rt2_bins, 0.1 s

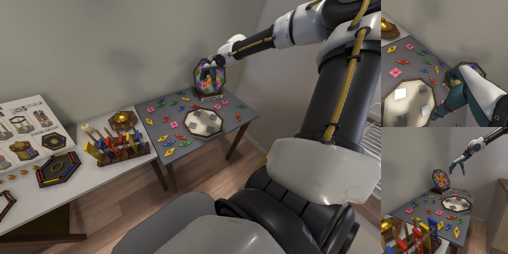R 534 -468 1068, 0 0 -100, 100 0 0, 96, tips 15 -12 123, 21 106 124, 4 100 125, -13 104 122, -28 104 103. Base. Camera 78 -49 1433, 53 -37 -76, -55 -84 2

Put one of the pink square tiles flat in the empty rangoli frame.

0 128 128 128 128 128 128 59 128 128 128 127 128 128 130 115 110 130 109 107 131 104 119 128 128 128
